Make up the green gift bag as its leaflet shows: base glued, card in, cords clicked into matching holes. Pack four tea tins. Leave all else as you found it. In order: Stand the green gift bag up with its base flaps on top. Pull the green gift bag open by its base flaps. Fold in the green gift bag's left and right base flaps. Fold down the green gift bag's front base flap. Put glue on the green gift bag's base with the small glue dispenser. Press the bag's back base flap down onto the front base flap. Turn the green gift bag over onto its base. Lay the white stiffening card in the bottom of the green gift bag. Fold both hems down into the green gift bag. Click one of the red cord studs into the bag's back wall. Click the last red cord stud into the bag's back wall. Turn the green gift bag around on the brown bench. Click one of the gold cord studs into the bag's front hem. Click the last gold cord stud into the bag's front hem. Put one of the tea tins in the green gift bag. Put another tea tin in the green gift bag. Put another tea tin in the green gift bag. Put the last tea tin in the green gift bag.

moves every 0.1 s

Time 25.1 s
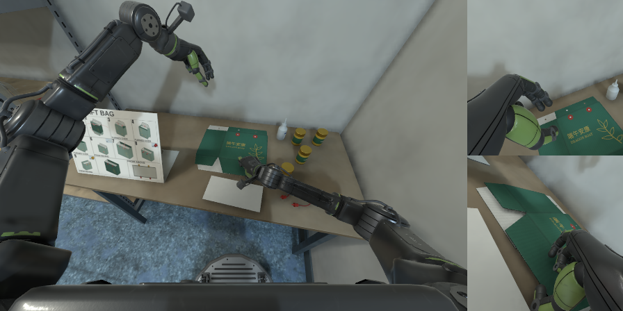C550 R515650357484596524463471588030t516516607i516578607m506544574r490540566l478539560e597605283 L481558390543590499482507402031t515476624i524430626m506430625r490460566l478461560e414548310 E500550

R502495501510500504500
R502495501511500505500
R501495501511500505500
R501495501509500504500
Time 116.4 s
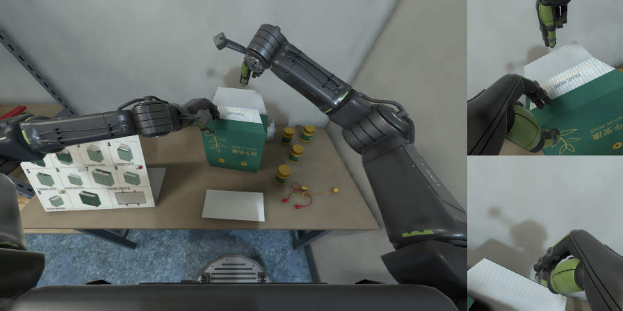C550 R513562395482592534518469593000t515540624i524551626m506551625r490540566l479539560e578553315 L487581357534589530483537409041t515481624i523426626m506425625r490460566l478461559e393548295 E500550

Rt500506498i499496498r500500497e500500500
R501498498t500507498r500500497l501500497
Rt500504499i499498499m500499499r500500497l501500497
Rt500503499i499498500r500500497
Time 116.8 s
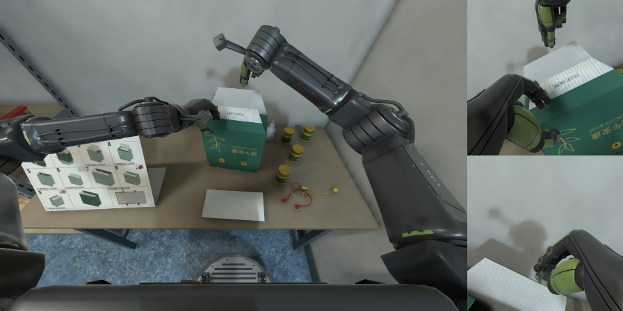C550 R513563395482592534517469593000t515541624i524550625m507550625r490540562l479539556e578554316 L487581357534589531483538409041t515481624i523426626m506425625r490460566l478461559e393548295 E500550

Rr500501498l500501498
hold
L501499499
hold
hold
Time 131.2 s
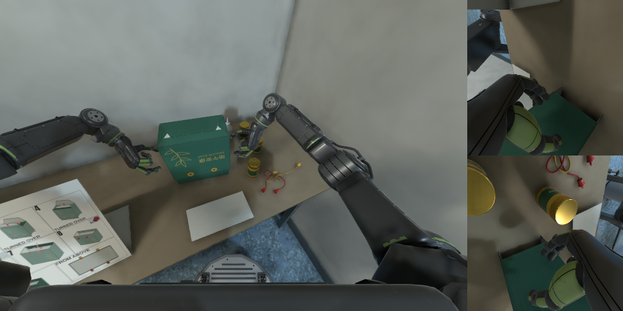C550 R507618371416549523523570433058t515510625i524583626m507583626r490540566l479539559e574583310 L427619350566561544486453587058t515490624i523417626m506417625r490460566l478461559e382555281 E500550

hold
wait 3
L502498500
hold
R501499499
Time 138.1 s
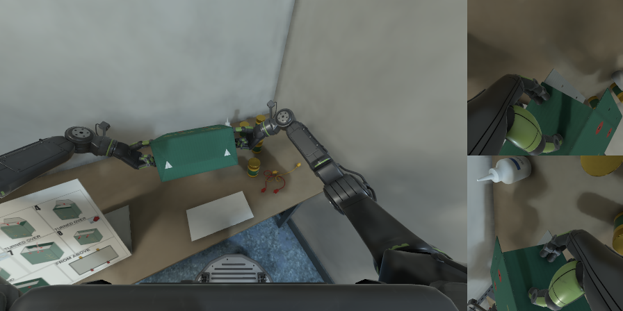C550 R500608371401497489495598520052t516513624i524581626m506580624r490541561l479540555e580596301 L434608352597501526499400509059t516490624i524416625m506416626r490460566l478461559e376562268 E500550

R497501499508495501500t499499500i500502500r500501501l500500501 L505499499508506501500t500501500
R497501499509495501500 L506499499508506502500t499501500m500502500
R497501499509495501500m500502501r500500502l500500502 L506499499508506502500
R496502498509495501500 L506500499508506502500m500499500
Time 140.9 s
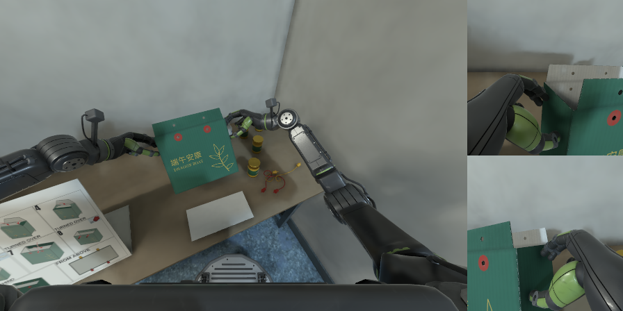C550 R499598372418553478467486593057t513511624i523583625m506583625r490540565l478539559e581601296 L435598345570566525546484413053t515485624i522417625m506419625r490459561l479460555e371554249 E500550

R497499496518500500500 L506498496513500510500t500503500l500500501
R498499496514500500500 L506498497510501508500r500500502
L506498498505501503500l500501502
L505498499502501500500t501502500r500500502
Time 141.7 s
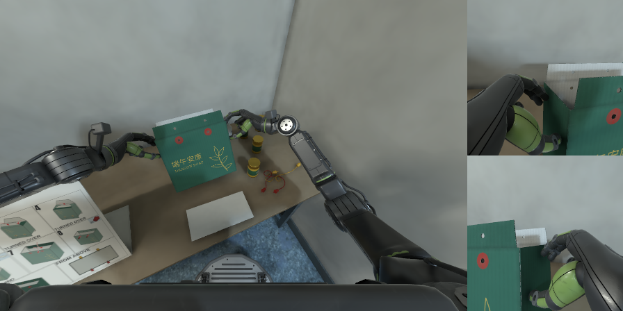C550 R499598372418556491468468589057t514511624i523583625m506583625r490540565l478539559e582605293 L436598345562570536548503412056t514488624i522416625m506418625r490459565l478461558e370554247 E500550

R498499495516502500500 L506498496512500510500m500499500
R498499494518503501500 L507498496514500510500
R498500495518503501500 L506499496514500510500
R498500495517503501500 L506499497513500510500
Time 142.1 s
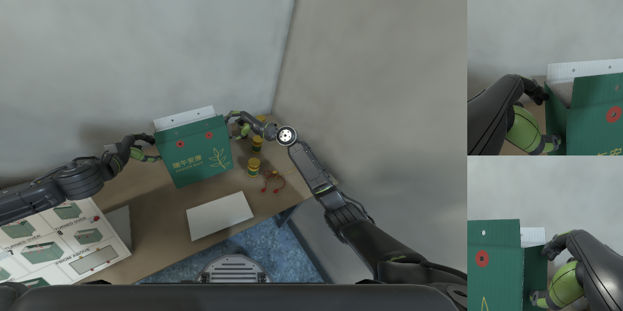C550 R499598372417555510473445579057t514511624i523583625m506583625r490540565l478539559e581610287 L436598344549571551547527416057t515488624i522416626m506417625r490459565l478461558e370555247 E500550

R498500495517504501500 L506499497513499510500
R498501495517504501500 L507499497513499510500
R497506496513503501500 L506505498511500508500
R497516497506501501500 L505515499
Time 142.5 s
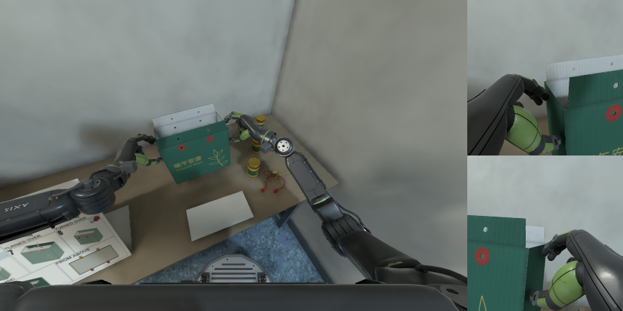C550 R499600372418550527478429567057t513511624i522583625m506583625r490540565l478539559e580615281 L436600344539567563544547423057t515488624i522416626m506417625r490459565l478461558e371558250 E500550

R498524498 L505523499501501501500
R498526498 L505525499
R497523497 L505522499
R497516497 L504516499
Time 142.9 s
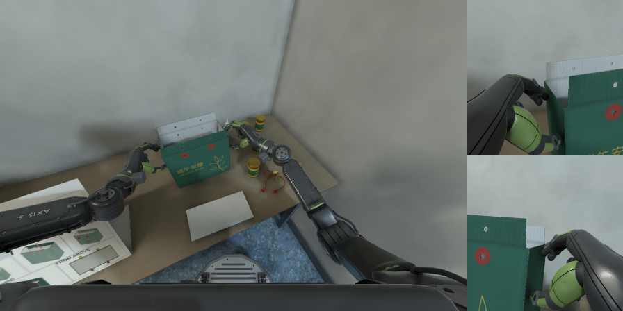C550 R499610372418550527479429567057t513511624i522584625m506583625r490540565l478539559e576618277 L436610344538567564544547424058t515488624i522414626m506417625r490459565l478461558e372562253 E500550

R497511497 L504511499
R496511497 L504509500
R496508497t502500500 L504507500
R496505497500499499500i501496500m500499500
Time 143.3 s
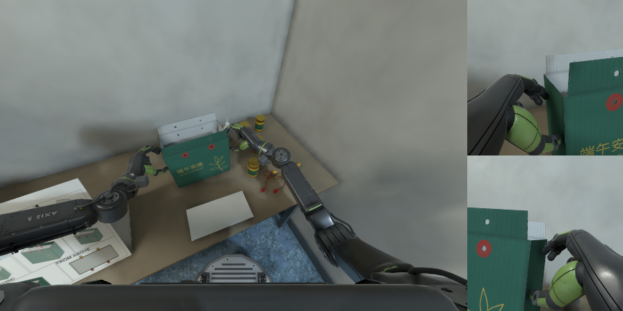C550 R499613372418550527479429567058t513512624i522587625m506583625r490540565l478539559e575619276 L436613344538567564544547424058t515488624i522414626m506417625r490459565l478461558e372564254 E500550

Rr500500499l501500499 L504501500500501500500
hold
hold
R501501499t502499500 L500499498
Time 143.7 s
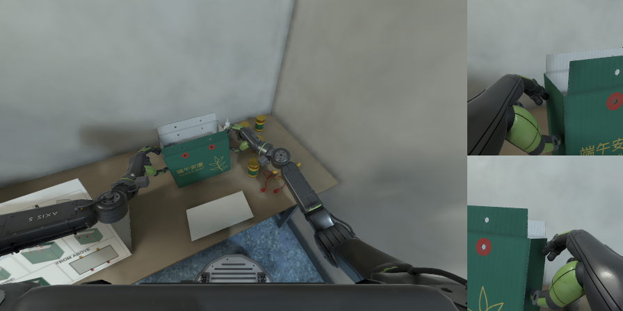C550 R499614372418550527479429567057t514512624i522585625m506582625r490540564l479539558e574620276 L436613344538567564544547424058t514488624i522415626m506417625r490459565l478461558e372565254 E500550

R506498501m500501500 L496498496
R513487505r500500501 L490492494
R517473507t500499500i501500500r500500502l500500502 L487483493500501501500t500501501r500500501l500500501
R513459504 L489469494501502503500
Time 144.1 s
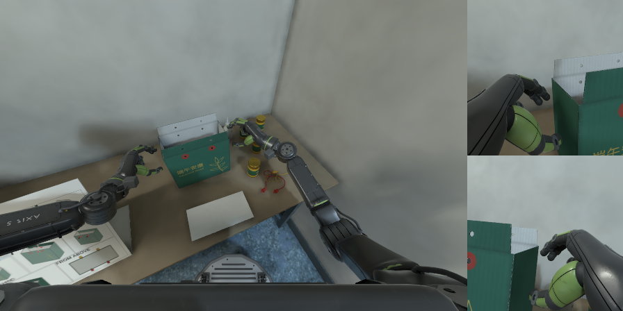C550 R504606374418550527478429567057t515511624i524583625m506583625r491540565l479539559e578617278 L432609342539567563543547423058t515489624i524417626m506417625r490459565l478461559e371560249 E500550

R507450501 L494458496502503504500t500501500
R503446500 L497453498502504506500
R501445500 L499453499502504507500
R500445500 L501453499503504506500
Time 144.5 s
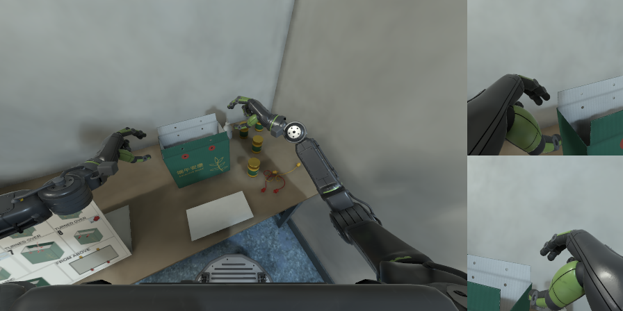C550 R505582375418550527478429567057t515511624i524583625m506583625r490540566l479539560e585609286 L430589341536569563534553422058t515490624i524417626m506417625r490459566l478461559e370550240 E500550

R501445499 L501452499503505506500
R501445499 L501452500503505507500
R501449499 L501452500503504507500
R501467499500500500500 L501452499503504506500
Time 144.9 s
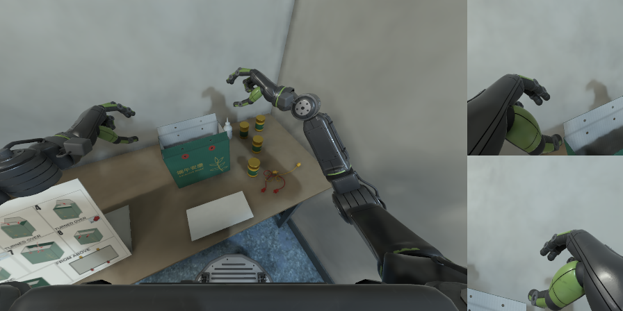C550 R505560375418550527478429567057t515511624i524583625m506583625r490540566l479539560e586600296 L430568341534569564523560423058t515490624i524417626m506417625r490459566l478461559e370545234 E500550

R501489499 L502456499503505505500
L502472499502503504500
hold
L501498499
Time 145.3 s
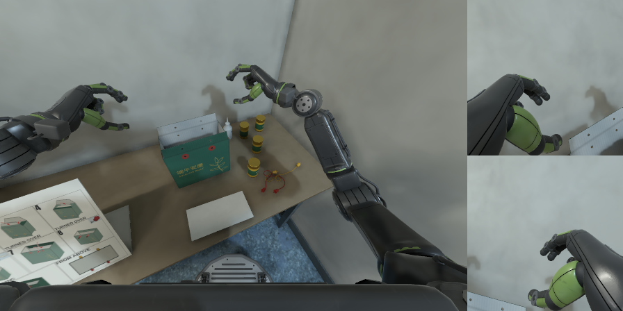C550 R505559375418550526478429567057t515511624i524583625m506583625r490540566l479539560e585598297 L430558341533570564517562424058t515490624i524417626m506417625r490459566l478461559e370543233 E500550

hold
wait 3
R502499499
R503500499
hold
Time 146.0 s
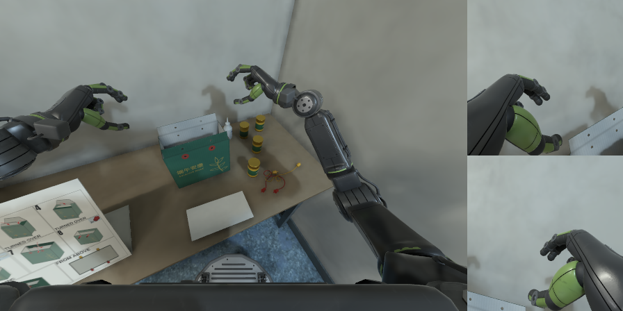C550 R505560375418550526478429567057t515511624i524583625m506583625r490540566l479539560e586599297 L430558341533570564517562424058t515490624i524417626m506417625r490459566l478461559e370543233 E500550

L501499499
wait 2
Rt500499500i499501500m500499500
Rt500494501i498507501m499490497
Rt500487501i495512501m499471481
Rt500484500i493518499m500465463
Rt500485499i494516498m501474458
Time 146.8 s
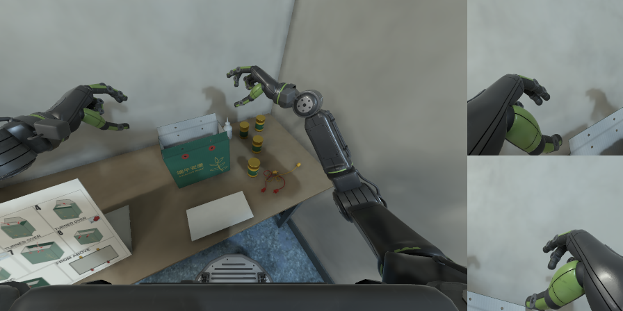C550 R505559375418550526478429567062t515499625i520596626m505555606r490540566l479539560e586599297 L430558341533570564517562424058t515490624i524417626m506417625r490459566l478461559e370543233 E500550

Rt500490498i495510498m501488472
Rt500493498
Rm500498493
Rm500500495
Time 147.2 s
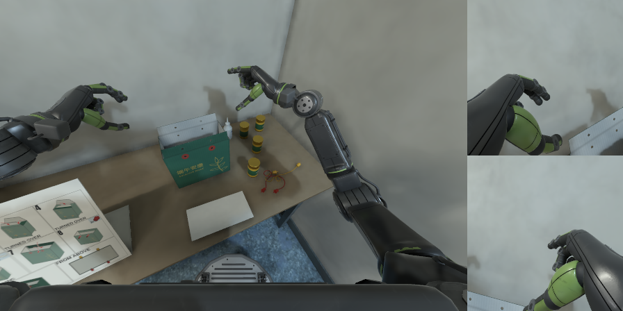C550 R505559375418550526478429567071t515488623i515605624m506543578r490540566l479539560e586599297 L430558341533570564517562424058t515490624i524417626m506417625r490459566l478461559e370543233 E500550

hold
B497500502
B486502509
B472505519
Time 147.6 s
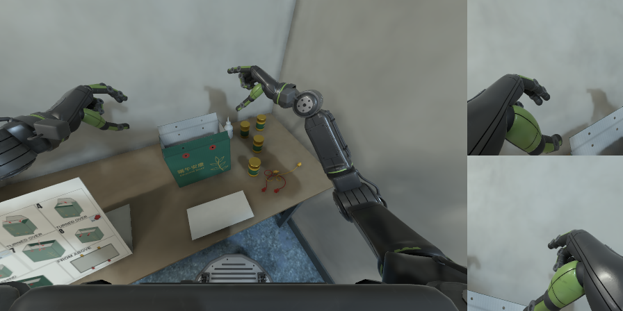C550 R505560374418550526478429567072t515488623i515606623m506544574r490540566l479539560e585598294 L430559341533570563517562423058t515490624i524417626m506417625r490459566l478461559e370543230 E500550

B458507527
B450508532
B447508534
B450507533
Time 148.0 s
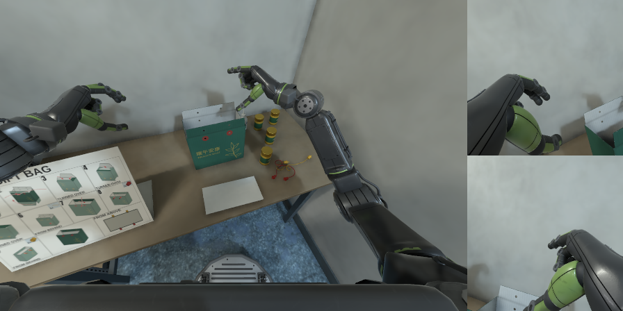C550 R505559374418550527478429566072t515488623i515606623m506544574r490540566l479539560e587599297 L430558340533569564517563424058t515490624i524417626m506417625r490459566l478461559e371543232 E500550

R503502505 B459506527
B473504518
L503501506499500500500 B489502508
hold
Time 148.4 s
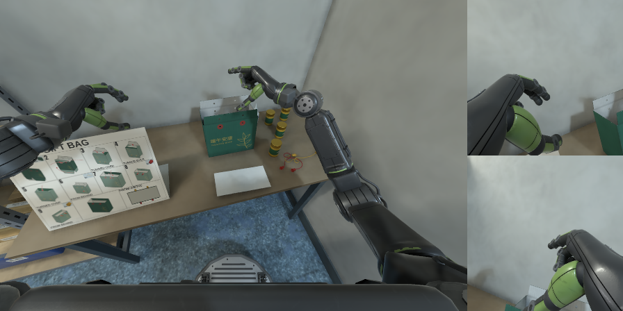C550 R506559376418550527478429567072t515488623i515606623m506544574r490540566l479539560e586599299 L431558342533569564517562424058t515490624i524417626m506417625r490459566l478461559e371544236 E500550

L501501505
hold
hold
hold
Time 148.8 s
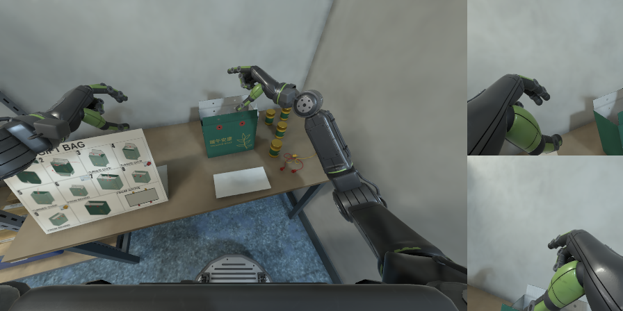C550 R505560374418550526478429567072t515488623i515606623m506544574r490540566l479539560e586599296 L430559341533570564517562423058t515490624i524417626m506417625r490459566l478461559e370543232 E500550

hold
hold
hold
hold
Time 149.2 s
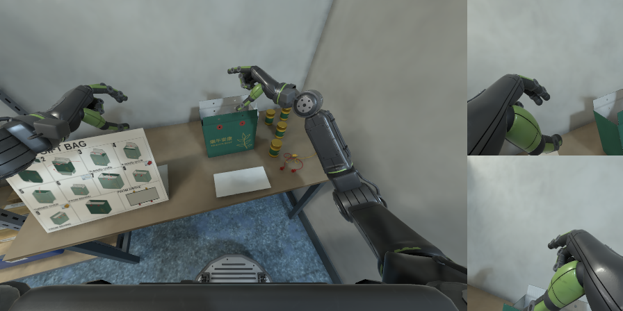C550 R505560375418550526478429567072t515488623i515606623m506544574r490540566l479539560e586599297 L430558341533570564517562423058t515490624i524417626m506417625r490459566l478461559e370543233 E500550

hold
hold
R504516487500504496500t500515502i500484501
R506534477499508492500t500517499i500482498
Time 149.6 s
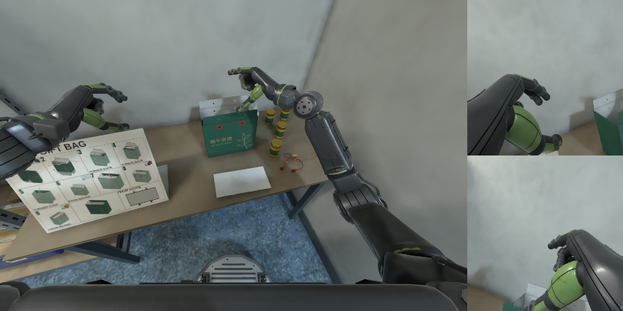C550 R506562373420552528478430568068t515490623i515602624m506544574r490540566l479539560e587600294 L430558341533570564517562423058t515490624i524417626m506417625r490459566l478461559e371543232 E500550

R507539473499509490500t500516497i500484495
R507539473499509490500t500510491i501487483
R506539474499509490500t501512484i501493489
R505540474499509490500t500507489i500497492
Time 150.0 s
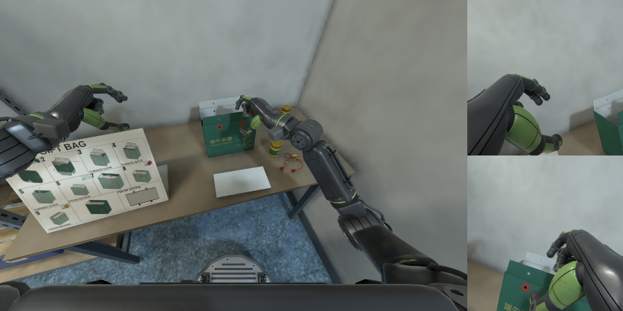C550 R509581362433564538478434572036t516510616i516579611m506544574r490540566l479539560e589611281 L430558341533570564517562423058t515490624i524417626m506417625r490459566l478461559e370543233 E500550

R505539474499509490500t500505491i500499496
R506539474499509490500t499501500i500498499l500500499
R505539474499509490500t500504500i501495498m500500497r500500497l500500498
R504540474498509490500t500501499i500500499m500499500r499500500l500500499
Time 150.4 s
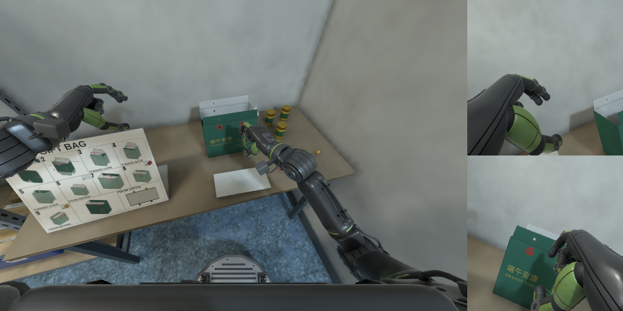C550 R511599351449573545479438576030t515515609i516578609m506544574r491540566l479539559e587620265 L430558341533570564517562423058t515490624i524417626m506417625r490459566l478461559e370543233 E500550

R504541475498509490500m500500501l500500501
R504541475499509490500m500500502r500500502
R504540475499509490500l500500501
R504541475499509490500
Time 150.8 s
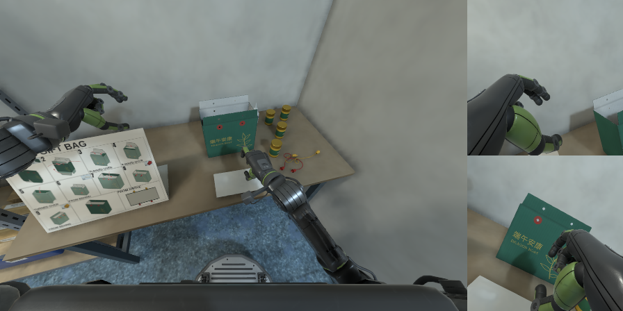C550 R514618340467581549481443580030t515516607i516579607m506544574r490540566l479539560e581627247 L430558341533570564517562423058t515490624i524417626m506417625r490459566l478461559e370543233 E500550

R503540476499508490500
R503537478499508490500
R502523486499505494500
hold
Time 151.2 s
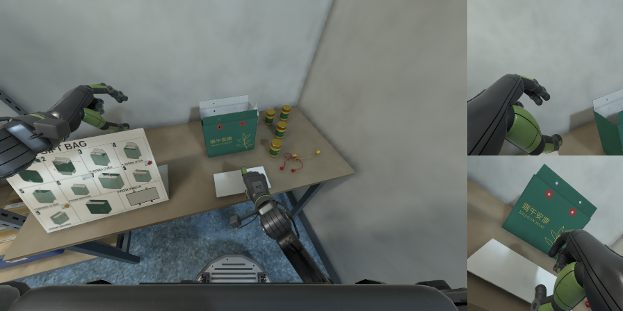C550 R515633332483584551482447583030t515516607i516579607m506544574r490540566l479539560e574628230 L431558341533570564517562423058t515490624i524417626m506417625r490459566l478461559e371543234 E500550

R502501501
R502500501
hold
hold
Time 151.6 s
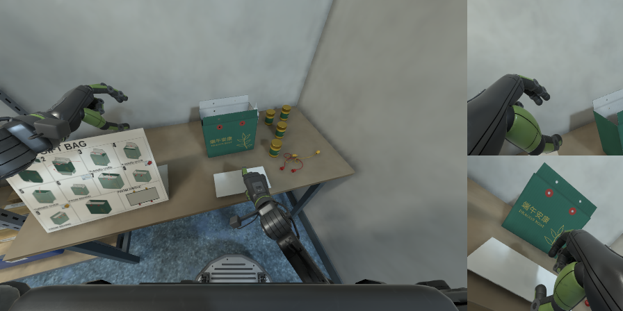C550 R515633332483585551482447583030t515516607i516579607m506544574r490540566l479539560e574628230 L431558341533570564517562423058t515490624i524417626m506417625r490459566l478461559e371543233 E500550

hold
hold
R500500501
hold
R501500501
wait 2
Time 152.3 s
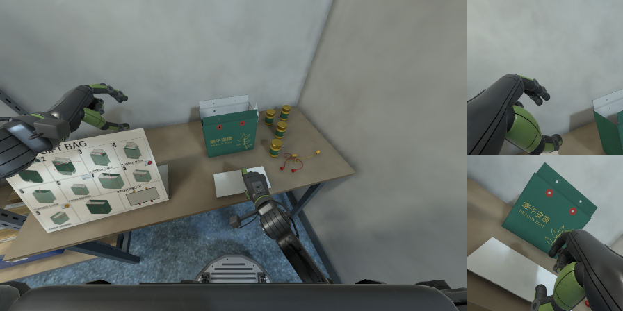C550 R515633332483585551482447583030t515516607i516579607m506544574r490540566l479539560e574628230 L431558341533570564517562423058t515490624i524417626m506417625r490459566l478461559e371543233 E500550

hold
R501511500
R502522501500500499500
R502523501
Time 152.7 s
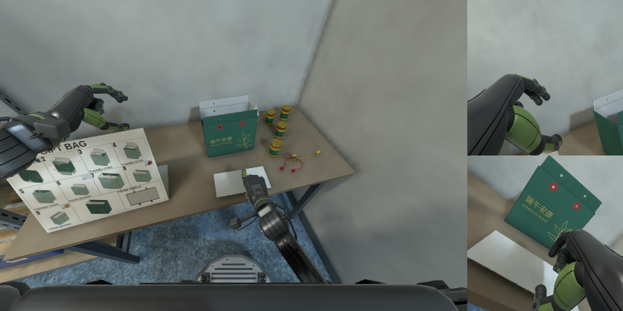C550 R516640332484585550482447583030t515516607i516579607m506544574r490540566l479539560e573628229 L431558341533570564517562423058t515490624i524417626m506417625r490459566l478461559e371543233 E500550

R501519501e501499497
R500515502e504500502
R500511504e504500505
R500505507500501500500e501501508
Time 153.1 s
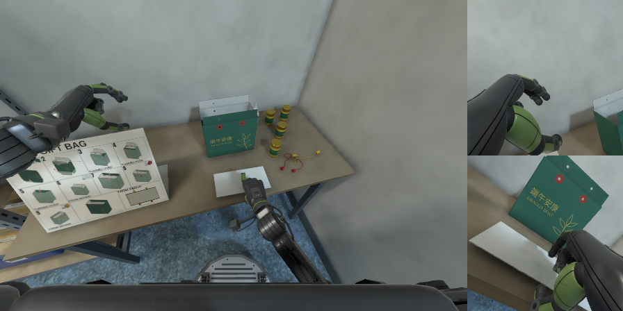C550 R515646334484585551482447583030t515516607i516579607m506544574r490540566l479539560e575628229 L431558341533570564517562423058t515490624i524417626m506417625r490459566l478461559e371543233 E500550

R500500509
R499499508
R499499506
R500500505
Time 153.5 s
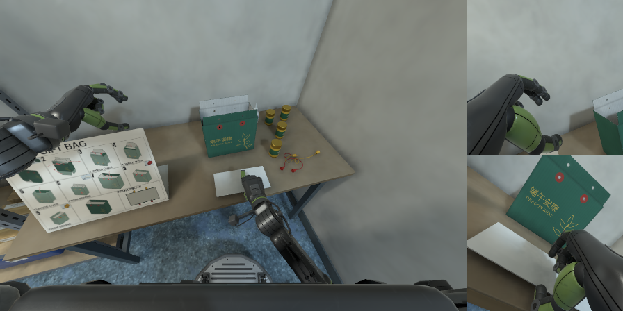C550 R515646337485585551482447583030t515516607i516579607m506544574r490540566l479539560e574628232 L431558341533570564517562423058t515490624i524417626m506417625r490459566l478461559e371543233 E500550

R500500504
R500497504
R500494504
R500493505
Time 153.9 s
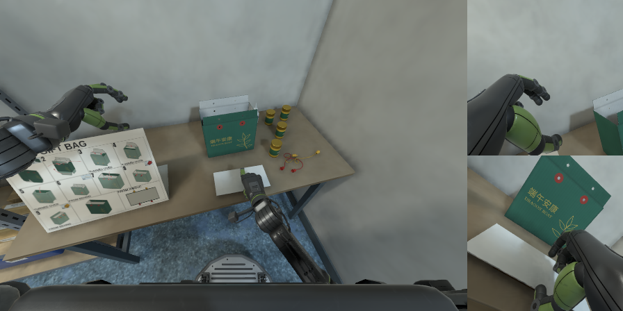C550 R514644339485585551483447583030t515516607i516579607m506544574r490540566l479539560e574629234 L431558341533570564517562423058t515490624i524417626m506417625r490459566l478461559e371543233 E500550

R500494505
R499493505
R499491505
R500488505501500501500
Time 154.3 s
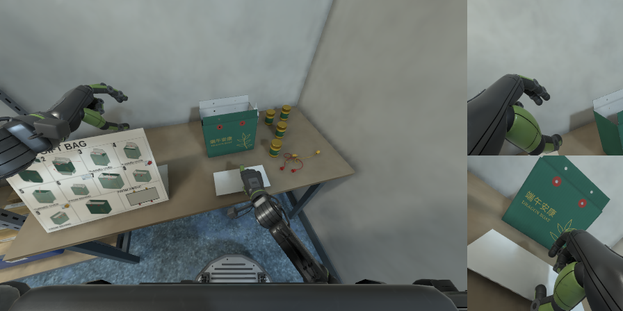C550 R514641341484585551483447583030t515516607i516579607m506544574r490540566l479539560e573629238 L431558341533570564517562423058t515490624i524417626m506417625r490459566l478461559e371543233 E500550

R500486506
R499483509501500500500
R498481511501500500500
R497481514502500500500
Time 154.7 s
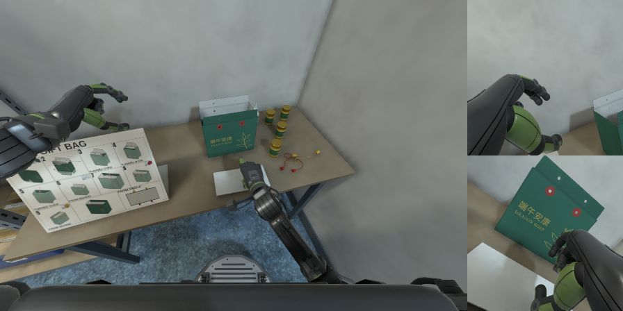C550 R513633345484584552483445582030t515516607i516579607m506544574r490540566l479539560e572629243 L431558341533570564517562423058t515490624i524417626m506417625r490459566l478461559e371543233 E500550

R497482517e503497527
R497483519502500501500e508495531
R498484519503500501500
R498486517504499501500
